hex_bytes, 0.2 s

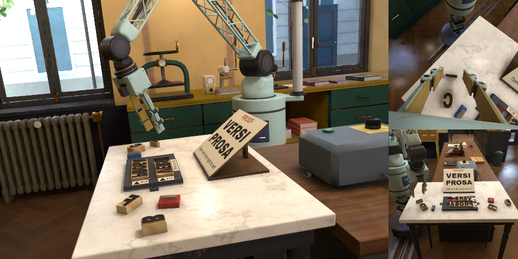R -190 266 1274, 28 93 24, 68 -1 -73, 68. Base. Camera 356, -2 23 97, 100 8 0

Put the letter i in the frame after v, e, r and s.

7FD7D284B7F67FD8059D8800800800
